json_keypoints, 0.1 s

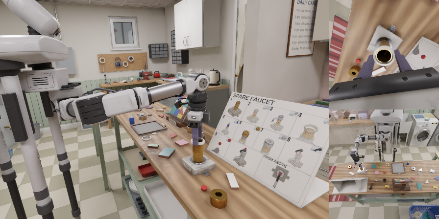R 743 -272 122, 0 0 -100, 60 80 0, 52. Base. Camera 465 -913 439, 22 94 -26, 97 -24 -6
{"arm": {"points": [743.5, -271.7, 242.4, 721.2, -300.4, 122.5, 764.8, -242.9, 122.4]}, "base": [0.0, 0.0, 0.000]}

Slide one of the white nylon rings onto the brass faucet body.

{"arm": {"points": [743.5, -271.7, 234.9, 724.2, -296.4, 115.0, 761.8, -246.9, 114.9]}}
